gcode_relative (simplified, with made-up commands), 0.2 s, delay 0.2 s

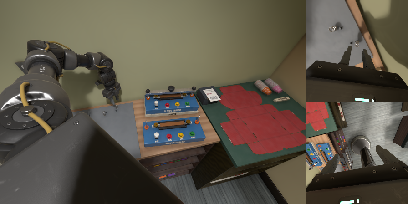R 369 -289 1365, 0 0 -100, -61 -79 0, 110. L 404 617 939, 0 0 -100, 99 16 0, 33. Head 40 49. Camera 109 51 1595, 51 42 -75, 64 -77 0

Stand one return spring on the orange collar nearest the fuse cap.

T2 G91 G1 X0.5 Y0.1 Z-0.1
